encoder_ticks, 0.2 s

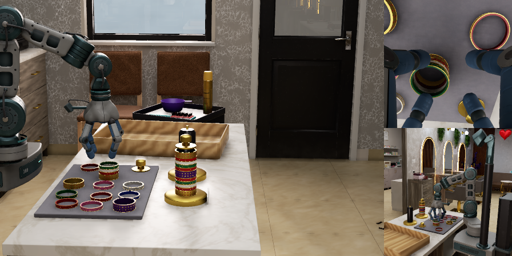R joints 47 -69 -5 128 0 56 -34, 428 -21 979, 0 0 -100, 56 83 0, 65, tips 0 -42 158, 42 0 157, 0 42 158, -43 0 158. Torso joints 592. Base. Camera 983 -1840 1494, -15 96 -23, 99 15 0
2586,1261,1995,3505,2051,2690,1656,65,0,-42,158,42,0,157,0,42,158,-43,0,158,592,0,0,2048

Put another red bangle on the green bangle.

2551,1194,1956,3583,2051,2651,1729,65,0,-43,158,42,0,157,0,42,157,-42,0,157,592,0,0,2048
